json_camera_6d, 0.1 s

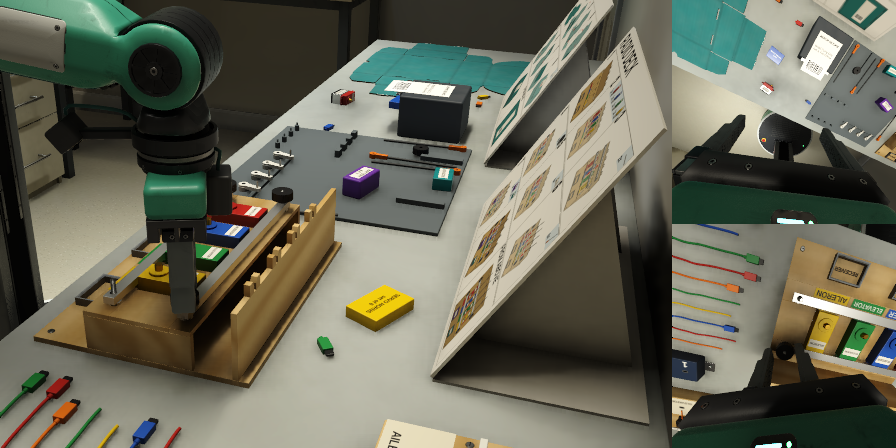R -137 57 684, -3 90 43, -15 -43 89, 32. L 31 -503 1320, -4 90 43, 0 43 -90, 110. Base. Camera 431, 3 -90 -43
{"right": {"position": [-0.137, 0.057, 0.684], "rotation": [-0.989, 0.031, -0.146, -0.145, -0.429, 0.891], "gripper": 0.032}, "left": {"position": [0.031, -0.503, 1.320], "rotation": [0.999, 0.032, 0.018, 0.002, 0.432, -0.902], "gripper": 0.110}, "base": [0.000, 0.000, 0.000]}

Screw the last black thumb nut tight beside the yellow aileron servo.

{"right": {"position": [-0.135, 0.043, 0.682], "rotation": [-0.983, 0.049, -0.176, -0.180, -0.422, 0.889], "gripper": 0.032}, "left": {"position": [0.031, -0.503, 1.320], "rotation": [0.999, 0.032, 0.017, 0.002, 0.431, -0.902], "gripper": 0.110}, "base": [0.000, 0.000, 0.000]}
